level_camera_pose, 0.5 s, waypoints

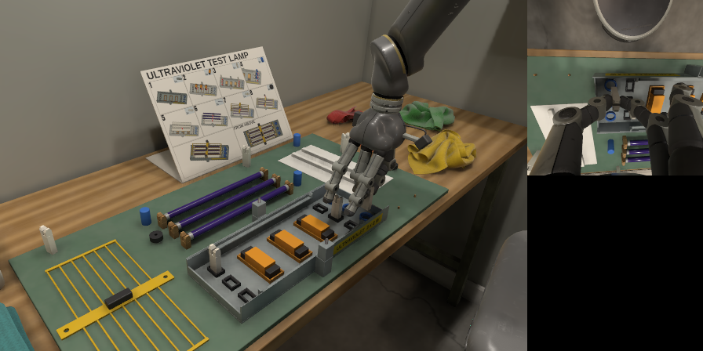R 231 464 753, -5 100 -5, -75 -7 -66, 5, tips 0 -14 175, 30 103 173, 0 14 177, -30 95 176. Base. Camera 565, 1 50 86, 100 -1 0
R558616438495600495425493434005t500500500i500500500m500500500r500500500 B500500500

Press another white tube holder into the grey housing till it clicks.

R550620431494600495427492432000t500526486i500504497m500460476
